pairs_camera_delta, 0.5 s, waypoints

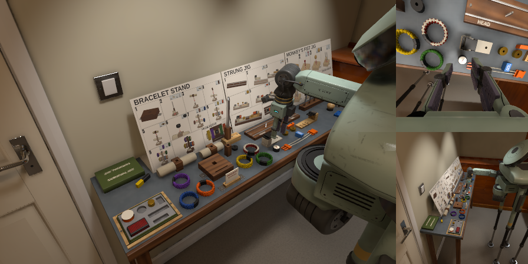R 322 -3 993, 6 77 63, 69 -49 54, 40. Base. Camera 1474, -5 -84 -54

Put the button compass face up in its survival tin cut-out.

position x=+11 y=+55 z=+41 rotation rx=-6.1 ry=+3.5 rz=+2.8 | base forward=+0 left=+0 turn_left=+0.0
